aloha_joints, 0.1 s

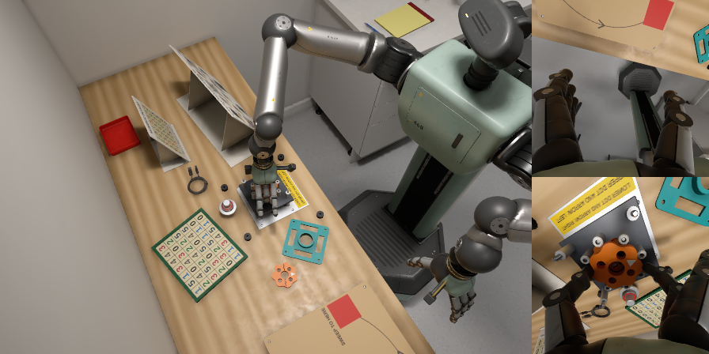R joints 114 43 -122 102 -70 14 89, 540 -264 103, 1 2 -100, 53 84 2, 71, tips 0 -49 145, 23 104 128, 0 40 146, -23 103 128. L joints 151 47 -132 120 -78 36 -118, 439 282 277, 0 0 -100, 0 -100 0, 126, tips 0 76 145, 23 -74 147, 0 -74 147, -23 -74 147. Torso joints 698. Base. Camera 887 263 1222, -29 -43 -86, -80 60 -4
[2.629, 0.824, -2.305, 2.096, -1.354, 0.624, -2.059, 1.00, 0.000, 0.076, 0.145, 0.023, -0.074, 0.147, 0.000, -0.074, 0.147, -0.023, -0.074, 0.147, 1.998, 0.748, -2.135, 1.781, -1.224, 0.245, 1.556, 0.56, 0.000, -0.049, 0.145, 0.023, 0.104, 0.128, 0.000, 0.040, 0.146, -0.023, 0.103, 0.128, 0.698, 0.000, 0.000, 0.000]

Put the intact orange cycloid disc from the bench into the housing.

[2.629, 0.824, -2.305, 2.095, -1.354, 0.624, -2.059, 1.00, 0.000, 0.076, 0.145, 0.023, -0.074, 0.147, 0.000, -0.074, 0.147, -0.023, -0.074, 0.147, 1.987, 0.746, -2.136, 1.778, -1.216, 0.236, 1.556, 0.45, 0.000, -0.041, 0.145, 0.023, 0.104, 0.128, 0.000, 0.028, 0.145, -0.023, 0.103, 0.128, 0.698, 0.000, 0.000, 0.000]
